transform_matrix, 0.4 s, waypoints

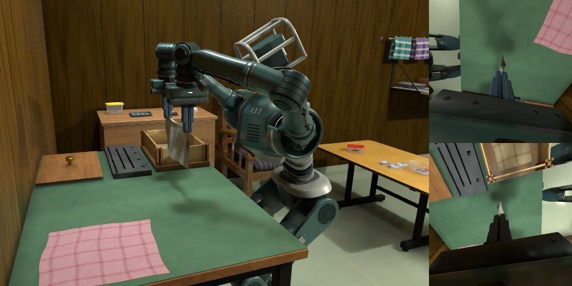R 432 4 230, 0 0 -100, -100 -3 0, 2. L 421 221 230, 0 -1 -100, 100 3 0, 2. Base. Camera 692 1186 458, -33 -91 -26, -94 34 2
right matrix: 0.025 -1.000 0.005 0.432 -1.000 -0.025 0.001 0.004 -0.001 -0.005 -1.000 0.230; gripper: 0.002
left matrix: -0.025 1.000 -0.003 0.421 1.000 0.025 -0.008 0.221 -0.008 -0.003 -1.000 0.230; gripper: 0.002
base: 0.000 0.000 0.000

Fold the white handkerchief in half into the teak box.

right matrix: 0.024 -1.000 0.005 0.431 -1.000 -0.024 0.000 -0.032 0.000 -0.005 -1.000 0.231; gripper: 0.000
left matrix: -0.024 1.000 -0.003 0.420 1.000 0.024 -0.007 0.184 -0.007 -0.004 -1.000 0.231; gripper: 0.000
